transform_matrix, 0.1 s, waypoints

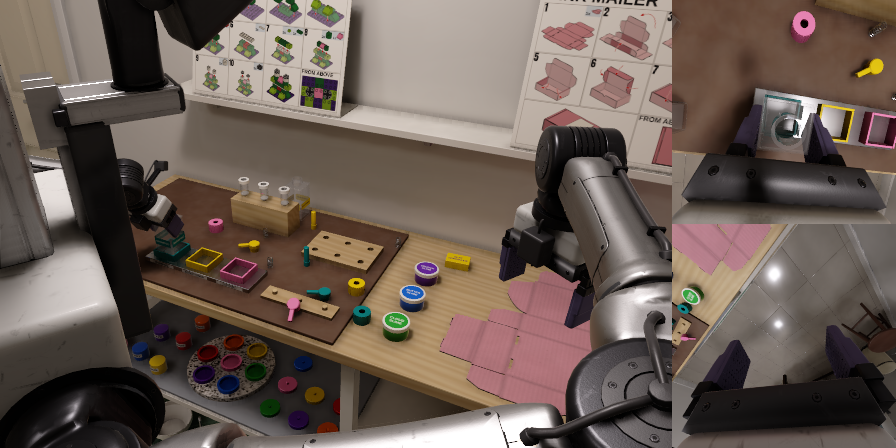R 560 -187 327, 0 0 -100, 0 -100 0, 94. L 267 593 101, 43 29 -85, 57 -83 0, 50. Base. Camera 70 -513 728, 44 74 -51, 87 -50 1
right matrix: 1.000 0.000 0.001 0.560 0.000 -1.000 -0.001 -0.187 0.001 0.001 -1.000 0.327; gripper: 0.094
left matrix: 0.704 0.565 0.431 0.267 0.482 -0.825 0.295 0.593 0.522 0.000 -0.853 0.101; gripper: 0.050
base: 0.000 0.000 0.000

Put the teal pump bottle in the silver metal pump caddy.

right matrix: 1.000 0.000 0.000 0.560 0.000 -1.000 0.000 -0.187 0.000 0.000 -1.000 0.327
left matrix: 0.697 0.571 0.434 0.267 0.488 -0.821 0.297 0.593 0.526 0.005 -0.850 0.101; gripper: 0.062
base: 0.000 0.001 -0.001
